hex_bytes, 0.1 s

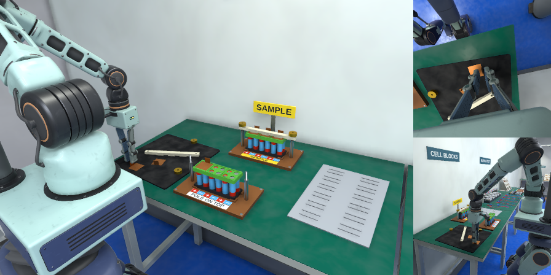R -297 474 866, 0 100 0, -84 0 54, 15. Base. Camera 1300, -3 44 90, 100 6 0

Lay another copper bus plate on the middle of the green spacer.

8007F5834800800800E41800800800
